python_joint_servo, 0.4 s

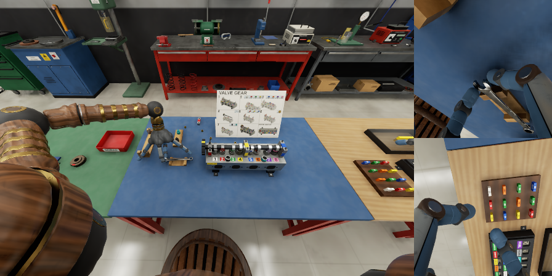R joints 93 106 -96 83 107 -86 31, 500 -796 257, 0 0 -100, 74 -67 0, 39, tips 0 -29 179, 145 0 158, 0 29 178, -140 0 163. L joints 63 89 -109 108 105 -84 -121, 507 330 26, -40 -13 -91, 86 27 -42, 25, tips 0 22 179, 142 0 161, 0 -22 179, -146 0 157. Torso joints 278. Base. Head 10 48. Camera 112 12 701, 65 12 -75, 18 -98 0
right.servo_j([1.622, 1.853, -1.674, 1.446, 1.864, -1.504, 0.533])
right.gripper.move(0.039)
right.move_thumb(0.000, -0.029, 0.179)
right.move_index(0.145, 0.000, 0.158)
right.move_middle(0.000, 0.029, 0.178)
right.move_ring(-0.140, 0.000, 0.163)
left.servo_j([1.104, 1.552, -1.902, 1.888, 1.835, -1.470, -2.108])
left.gripper.move(0.025)
left.move_thumb(0.000, 0.022, 0.179)
left.move_index(0.142, 0.000, 0.161)
left.move_middle(0.000, -0.022, 0.179)
left.move_ring(-0.146, 0.000, 0.157)
torso.move(0.278)
base.move(0.000, 0.000, 0.000)
head.move(0.176, 0.841)

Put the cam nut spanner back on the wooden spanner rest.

right.move_ring(-0.146, 0.000, 0.157)
left.servo_j([1.103, 1.550, -1.903, 1.888, 1.836, -1.470, -2.108])
left.gripper.move(0.018)
left.move_thumb(0.000, 0.015, 0.180)
left.move_index(0.147, 0.000, 0.157)
left.move_middle(-0.001, -0.023, 0.180)
base.move(0.000, 0.000, 0.001)
